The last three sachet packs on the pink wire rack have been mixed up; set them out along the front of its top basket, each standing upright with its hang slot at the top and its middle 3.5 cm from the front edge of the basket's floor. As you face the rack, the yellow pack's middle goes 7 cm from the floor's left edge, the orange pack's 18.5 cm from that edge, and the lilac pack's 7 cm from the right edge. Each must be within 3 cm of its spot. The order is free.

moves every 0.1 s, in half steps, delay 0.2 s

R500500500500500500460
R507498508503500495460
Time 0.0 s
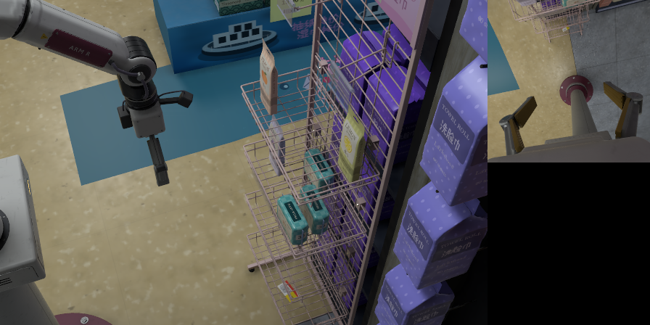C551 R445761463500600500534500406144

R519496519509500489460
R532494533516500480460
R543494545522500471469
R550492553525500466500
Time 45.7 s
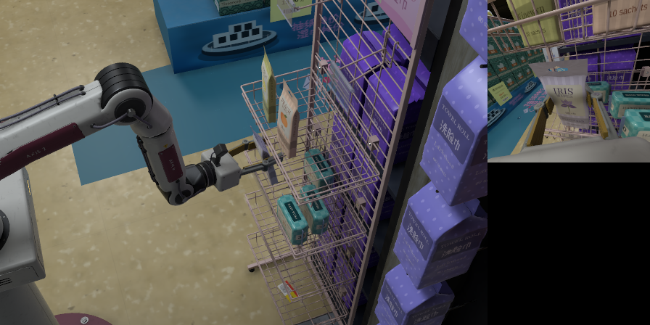C551 R509806505583515554555495417061

R470440443504502501500
R470436436502502506500
R470434436501502510500
R475434439499502511500
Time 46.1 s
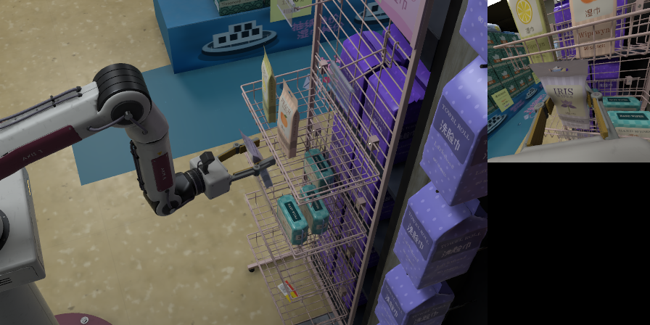C551 R504796495584509554554496416061

R481432443498500511500
R488430445498500513500
R495422442496500514500
R500414443496500514500
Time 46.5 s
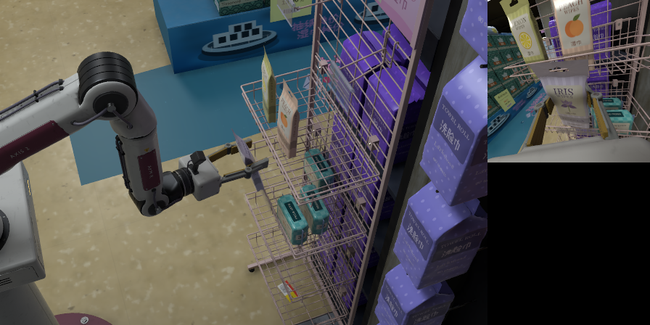C551 R499784483583515553554500416061

R510406442494500515500
R516400442494500515500
R525398443492498513500
R532396445492498513500
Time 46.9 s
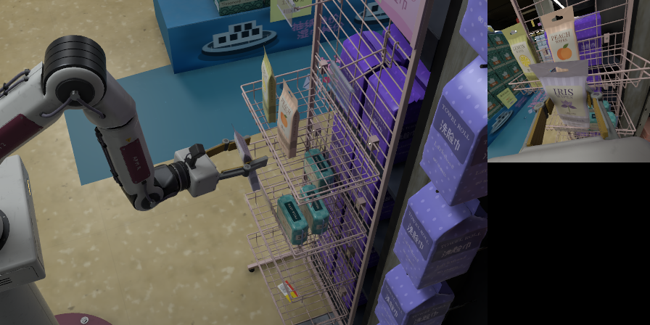C551 R499771475582522553554502416061

R541398446491500511500
R549404450491500510500
R555418456492500507500
R560434465493500504500
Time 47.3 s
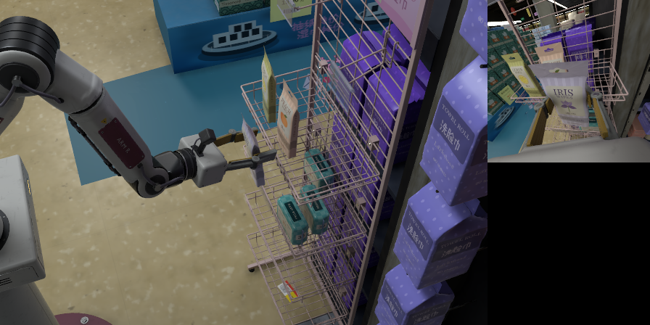C551 R504754465579531552554503416061

R568454475
R575470483496502499500
R579492490496500499500
R576512500496500501500
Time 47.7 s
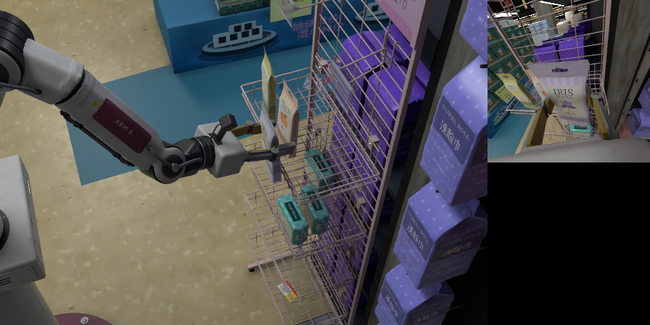C551 R514742459578536551554501416061

R569538504497500503500
R558554510497500505500
R544562511496500508500
R528556509496500508500
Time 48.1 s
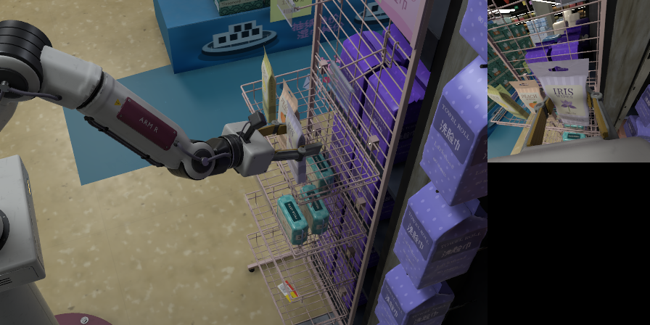C551 R527742458578538550555499416061

R515546506
R507534502
R503518501
hold
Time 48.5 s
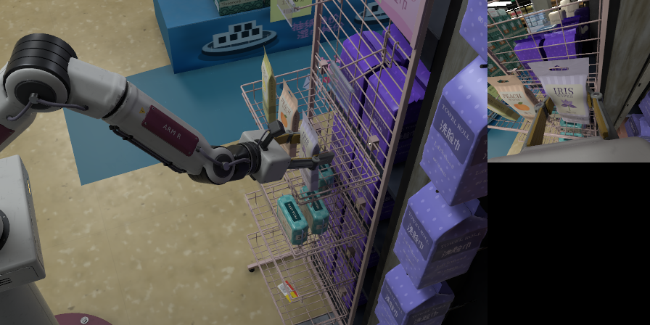C551 R533752460576542550555500416061

R500502500
hold
hold
hold
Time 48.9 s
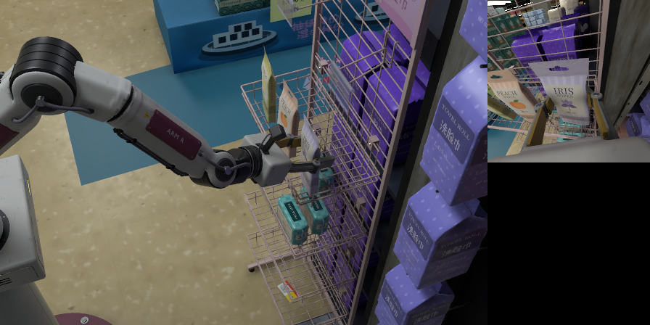C551 R533755460576542550555500416061

R500504500
R500506500
R500510500
R500510500
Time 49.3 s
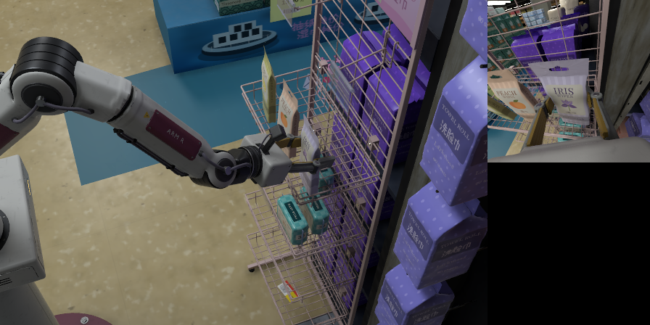C551 R533755460576542550555500416061

R500510500
R500508500500498500503
hold
R500504500500500500506
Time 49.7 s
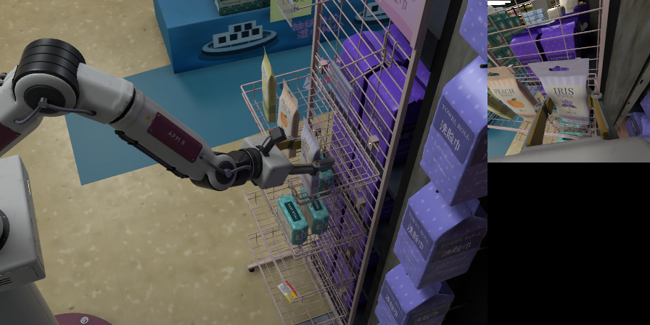C551 R533756460576542550555500416061

R503502501
R505502503
R505500503500500500503
hold
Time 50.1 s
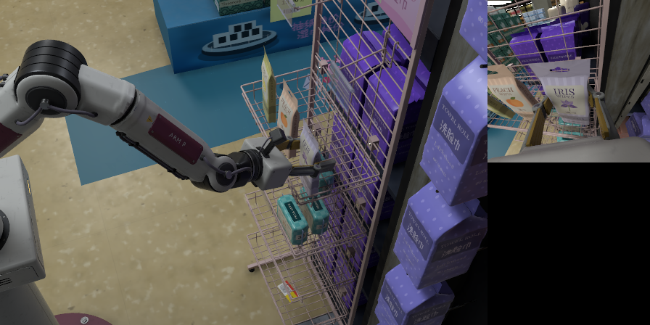C551 R533757460576542550555500416067

hold
hold
R502500499
R504500501
